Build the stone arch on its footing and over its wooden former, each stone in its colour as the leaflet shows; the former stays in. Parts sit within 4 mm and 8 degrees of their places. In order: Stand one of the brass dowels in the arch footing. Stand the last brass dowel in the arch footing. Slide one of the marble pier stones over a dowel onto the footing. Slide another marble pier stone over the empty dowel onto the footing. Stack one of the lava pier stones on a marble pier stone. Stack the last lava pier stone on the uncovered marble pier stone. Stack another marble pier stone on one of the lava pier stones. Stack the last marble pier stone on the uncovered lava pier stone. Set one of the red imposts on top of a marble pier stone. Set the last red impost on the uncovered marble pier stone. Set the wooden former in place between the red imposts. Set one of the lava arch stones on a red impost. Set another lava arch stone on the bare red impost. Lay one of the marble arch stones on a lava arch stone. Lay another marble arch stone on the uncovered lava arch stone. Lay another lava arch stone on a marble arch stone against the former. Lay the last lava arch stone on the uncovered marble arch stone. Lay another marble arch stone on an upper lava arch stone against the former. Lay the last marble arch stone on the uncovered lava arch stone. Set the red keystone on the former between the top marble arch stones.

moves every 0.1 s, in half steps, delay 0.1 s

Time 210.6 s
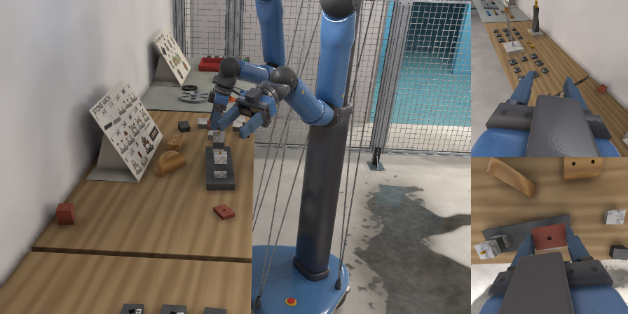C526 R483668661475597498493500600064e545629723 L499614515440538430424500565062e579634608

R521506501499502501500
R521506501
R520508500
R513510499
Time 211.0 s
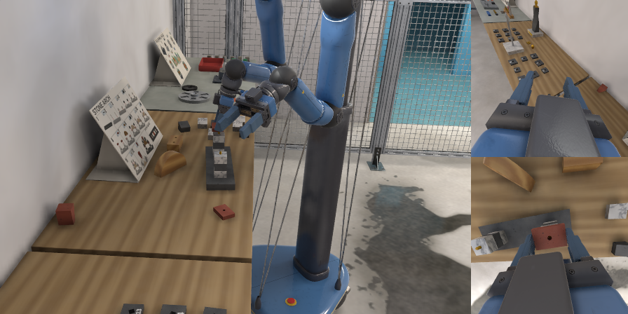C526 R487670661474596498494500600064e545628728 L499614515440538430424500565062e579634608

R504514499
R500514500
R500514500
R500508500
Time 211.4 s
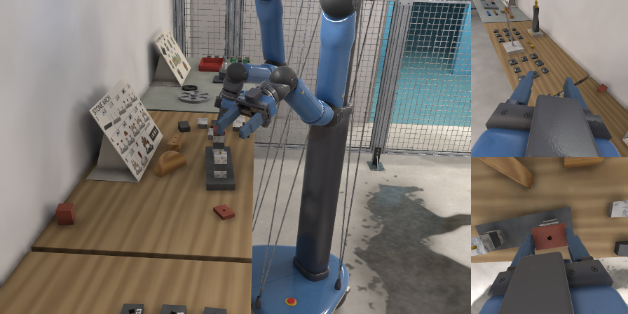C526 R488673661474597498494500600064e545628729 L499614515440538430424500565062e579634608

R500502500
hold
hold
R501502501
R500506503500500500518
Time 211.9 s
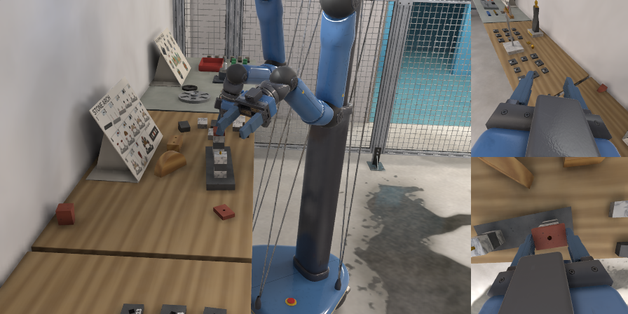C526 R488674661474597498494500600064e545628729 L499614515440538430424500565062e579634608

hold
hold
R500500500
hold
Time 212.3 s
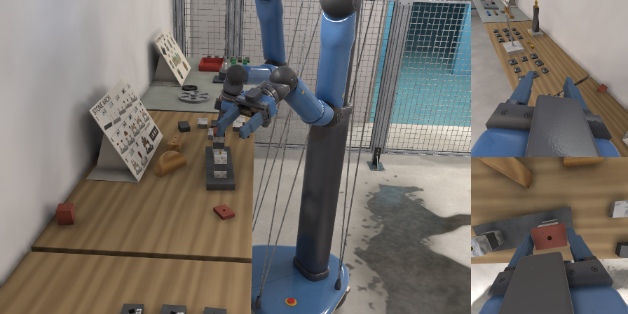C526 R488675661474597498494500600078e545627730 L499614515440538430424500565062e579634608

hold
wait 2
R500490500
R500478500
R500466500
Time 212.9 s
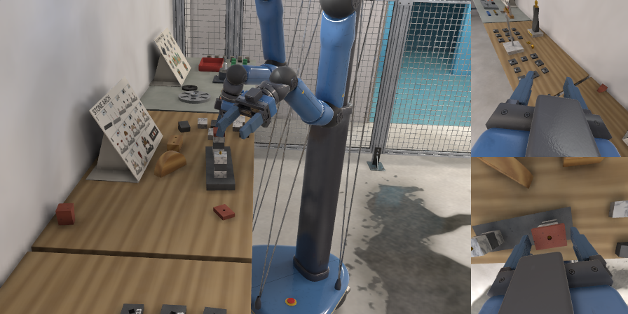C526 R488674661474597498494500600082e545627730 L499614515440538430424500565062e579634608

R500462500
R500466500
R500474500
R500486500
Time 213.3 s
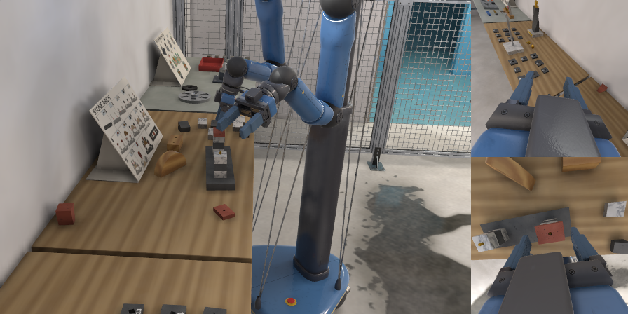C526 R488667661474596498494501600082e545628728 L499614515440538430424500565062e579634608

hold
hold
B500501501
B501507511
B503517527
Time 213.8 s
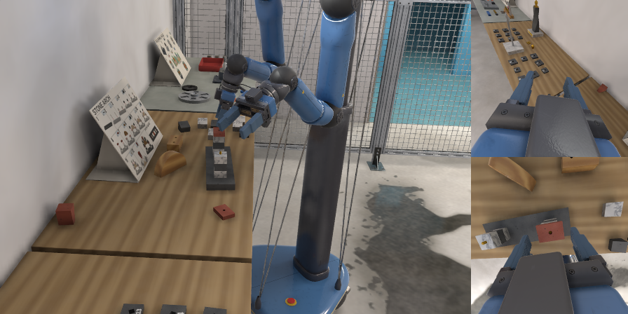C526 R488665661474597498494500600082e544628728 L499614515440538430424500565062e579634607

B505528543
B506536554
B506539558
B506537555
